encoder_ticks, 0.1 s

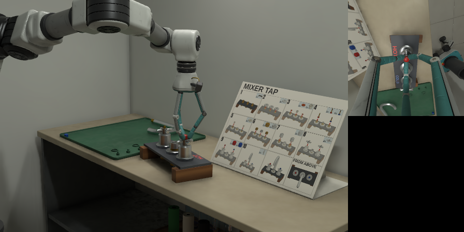R joints 60 120 -74 121 97 -72 -104, 237 -642 127, 0 0 -100, -28 96 0, 11, tips 0 -10 199, 10 7 199, -11 7 199. Torso joints 366. Base. Camera -1253 -1153 571, 91 34 -24, 35 -94 1
2731,3410,1205,3426,3148,1230,866,11,0,-10,199,10,7,199,-11,7,199,366,0,0,2048

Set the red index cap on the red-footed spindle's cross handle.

2731,3410,1204,3426,3148,1230,866,0,0,-6,197,3,3,196,-2,3,196,366,0,0,2048
